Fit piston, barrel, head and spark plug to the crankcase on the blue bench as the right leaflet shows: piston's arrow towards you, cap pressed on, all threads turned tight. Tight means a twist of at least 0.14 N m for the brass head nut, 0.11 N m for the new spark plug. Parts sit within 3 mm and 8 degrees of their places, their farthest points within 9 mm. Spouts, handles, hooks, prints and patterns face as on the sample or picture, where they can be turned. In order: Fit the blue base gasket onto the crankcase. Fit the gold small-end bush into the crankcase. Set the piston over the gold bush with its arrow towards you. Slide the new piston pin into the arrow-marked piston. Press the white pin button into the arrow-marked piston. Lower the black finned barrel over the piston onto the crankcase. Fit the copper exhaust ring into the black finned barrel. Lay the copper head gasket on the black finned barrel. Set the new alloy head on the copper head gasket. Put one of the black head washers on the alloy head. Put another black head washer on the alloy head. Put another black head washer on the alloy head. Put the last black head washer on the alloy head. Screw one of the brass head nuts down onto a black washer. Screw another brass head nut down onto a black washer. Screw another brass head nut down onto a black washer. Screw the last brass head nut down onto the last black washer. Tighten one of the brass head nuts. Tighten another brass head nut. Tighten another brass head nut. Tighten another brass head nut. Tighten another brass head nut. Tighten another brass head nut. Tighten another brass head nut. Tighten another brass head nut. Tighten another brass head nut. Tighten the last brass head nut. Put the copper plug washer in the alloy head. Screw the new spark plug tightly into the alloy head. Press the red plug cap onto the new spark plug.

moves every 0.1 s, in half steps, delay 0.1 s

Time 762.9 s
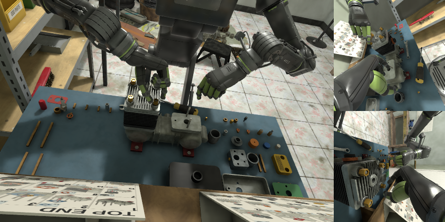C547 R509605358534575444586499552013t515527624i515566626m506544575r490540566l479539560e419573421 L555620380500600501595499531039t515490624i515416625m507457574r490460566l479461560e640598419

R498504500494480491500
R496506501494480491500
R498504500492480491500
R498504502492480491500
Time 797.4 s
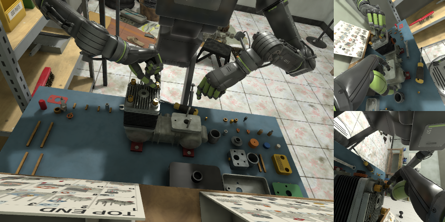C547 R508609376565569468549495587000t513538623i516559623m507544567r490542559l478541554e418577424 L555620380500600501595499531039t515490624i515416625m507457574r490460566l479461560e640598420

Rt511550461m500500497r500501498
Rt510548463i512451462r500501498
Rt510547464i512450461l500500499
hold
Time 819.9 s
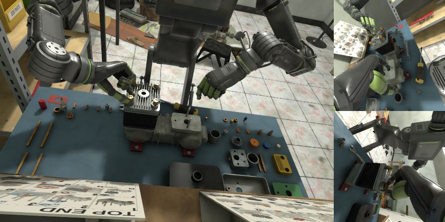C547 R490609358571569484527495596002t515535625i516560626m507543574r490540566l479539560e429576410 L555620380500600501595499531039t515490624i515416625m507457574r490460566l479461560e640598420

Rt503525490i504476490m500500498r500500499l500500499
Rt506544473i509457472m500500497r500500497l500500497
Rt510553456i513451455m500500497l501500497
Rt510552458i513452456m500500497r500500497
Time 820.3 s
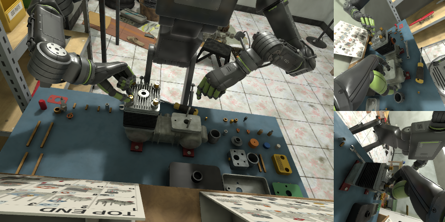C547 R490609358571569484527495596000t515540623i516555625m507544572r490540564l479539558e429576410 L555620380500600501595499531039t515490624i515416625m507457574r490460566l479461560e640598420

Rm500500497r500500497l501501498
Rt510548461i514448455m500500497l500500498
Rt510547462m500500497r500500497l500500498
Rm500500497l500500498
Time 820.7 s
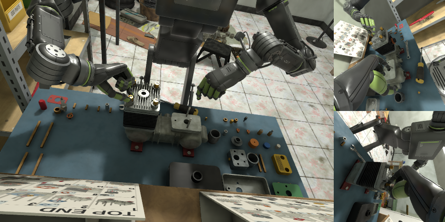C547 R490609357571569483527495596000t515543622i516560624m507544568r490540560l479540555e429576410 L555620380500600501595499531039t515490624i515416625m507457574r490460566l479461560e640598420

R504496509500502500500m500500497r500501497l500501498
R504496511500514500500e481496518
R505496513500528500500m500500497l500501498
R505496515500534500500m500501498r500501499
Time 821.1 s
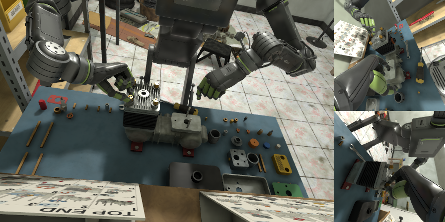C547 R490609357569569478535495594000t515542622i516561624m507544565r490541558l479541553e427576412 L555620380500600501595499531039t515490624i515416625m507457574r490460566l479461560e640598420

R507494515500534498500
R506494511500520498500
R506494509t513550460i514447456r499501499l500501499
R505494507500502500500
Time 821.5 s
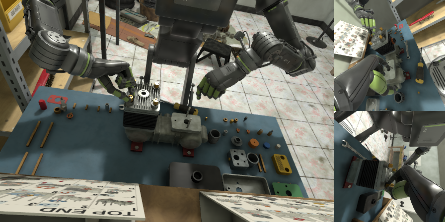C547 R490609358564569466552495585000t512541623i516560624m507545563r490542557l478541551e420576420 L555620380500600501595499531039t515490624i515416625m507457574r490460566l479461560e640598420

hold
hold
R508494509500514500500
R510496510500524500500
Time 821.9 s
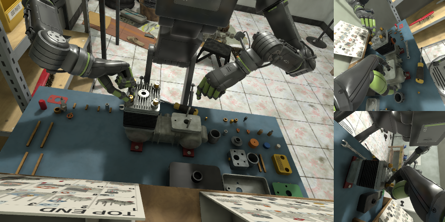C547 R490609358562569463556494583000t512541623i516561623m507545563r490542556l478542551e419576421 L555620380500600501595499531039t515490624i515416625m507457574r490460566l479461560e640598420

R508494511498518498500
Ri514447458r500501500
hold
R507494507500500500500
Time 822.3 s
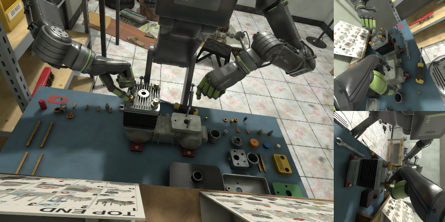C547 R490609358559569458562494578000t511541623i516559623m507545563r490543556l478542551e417576424 L555620380500600501595499531039t515490624i515416625m507457574r490460566l479461560e640598420

hold
R507494507500502500500
R509496506498508500500t516549459i514448459
R509496506498514500500
hold
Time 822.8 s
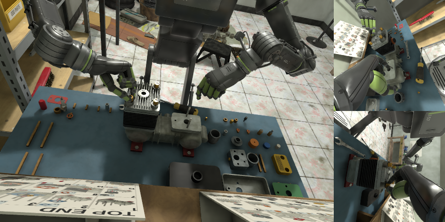C547 R491609358557569456565495576000t512543622i516559623m507545563r490543556l478542551e417576425 L555620380500600501595499531039t515490624i515416625m507457574r490460566l479461560e640598420

hold
hold
R505496507t509529485i506469485
R504496509t500501500i500499500
Rt501499500i500502500
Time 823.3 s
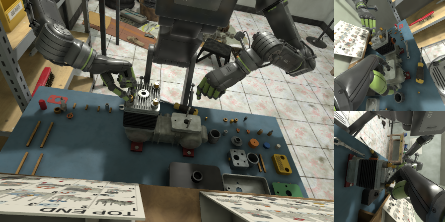C547 R491609358556569455567494574000t510538624i517557623m507545563r490543556l478542551e416575426 L555620380500600501595499531039t515490624i515416625m507457574r490460566l479461560e640598420

hold
hold
R500496502500498500500t501505498
R500494502500484500500t502506498
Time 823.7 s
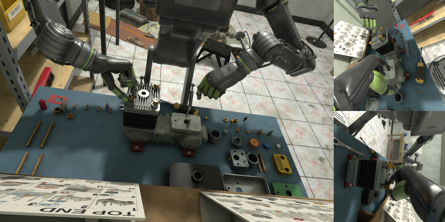C547 R491609358556569455567494574002t510536624i516561623m507545563r490543556l478542551e416575426 L555620380500600501595499531039t515490624i515416625m507457574r490460566l479461560e640598420

R498494500500468500500
R498494500500462500500t505505499i499502501m499499511r500497510l501497509e531500451
R500494500500460500500t505513496i500495499m499499508r500497507l501498507
R500496500500460500500t505520493i502487496m500500502r500499502l500499502
